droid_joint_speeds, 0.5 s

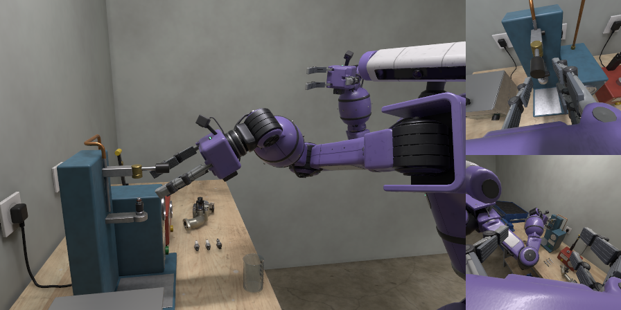R joints 64 48 29 121 -57 84 -11, 407 -125 516, 4 99 -10, 100 -4 7, 128. L joints 102 -11 82 135 139 75 -46, 530 489 290, 62 61 -49, 73 -68 7, 48. Torso joints 462. Camera 29 929 509, 57 -79 -23, -81 -59 0

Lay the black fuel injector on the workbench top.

[-0.01, -0.01, 0.00, 0.00, 0.00, 0.00, -0.01, 0.00, -0.36, -0.14, -0.09, 0.08, 0.42, -0.20, 0.16, 0.63, 0.003]
